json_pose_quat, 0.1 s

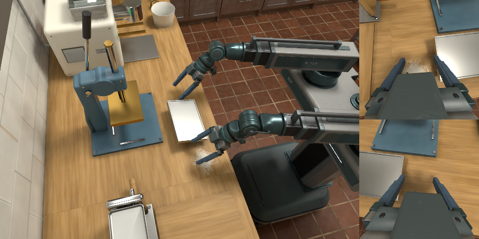R 643 -279 55, 65 9 -75, 6 -100 -6, 78. L 644 21 54, 65 -9 -76, -6 -100 7, 78. Camera 827 408 927, -15 -52 -84, -97 24 2
{"right": {"position": [0.643, -0.279, 0.055], "rotation": [0.040, -0.936, -0.020, -0.349], "gripper": 0.078}, "left": {"position": [0.644, 0.021, 0.054], "rotation": [0.044, 0.937, -0.017, 0.346], "gripper": 0.078}}

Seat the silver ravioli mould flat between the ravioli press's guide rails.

{"right": {"position": [0.676, -0.294, 0.056], "rotation": [0.054, -0.935, -0.021, -0.349], "gripper": 0.080}, "left": {"position": [0.679, -0.008, 0.056], "rotation": [0.057, 0.936, -0.026, 0.347], "gripper": 0.080}}
